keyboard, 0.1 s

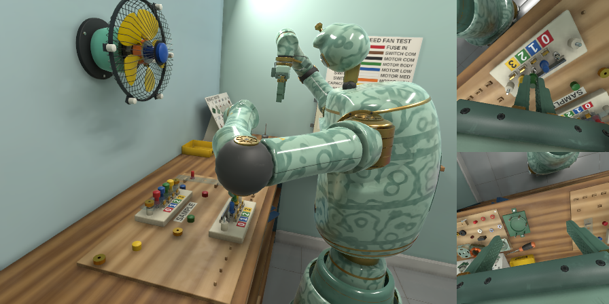R 213 104 1106, 0 100 0, -26 0 -96, 110. L 38 331 701, -1 100 1, -91 -1 -42, 11. Base. Camera 426, 2 30 96, 100 -6 0

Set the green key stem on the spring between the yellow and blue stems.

L> d1 f1 x11
